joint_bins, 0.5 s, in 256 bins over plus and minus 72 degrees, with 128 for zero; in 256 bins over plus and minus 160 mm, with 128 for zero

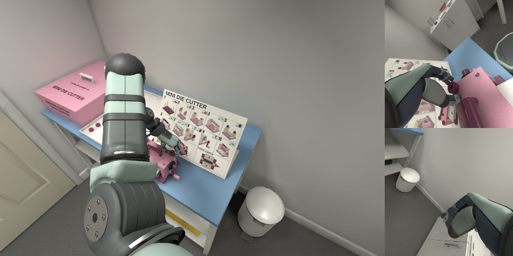R joints 148 23 -52 119 -48 -7 -61, 392 -411 244, -1 0 -100, 94 35 -1, 0, tips 18 37 68, 15 38 104, 5 37 62, -9 34 56. L joints 134 54 -52 93 -53 -32 -98, 294 495 125, 0 0 -100, -60 80 0, 34, tips 12 -16 104, 20 -63 105, 5 -63 105, -9 -34 55. Torso joints 839. Base. Head 54 46. Camera 100 67 754, 41 57 -72, 81 -58 0

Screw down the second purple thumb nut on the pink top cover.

128 128 128 128 128 128 128 0 128 128 128 128 128 128 128 128 128 128 128 128 146 123 117 170 145 202 178 75 128 124 128 127 132 128 128 133 128 128 128 128 128 128 128 128 128 128
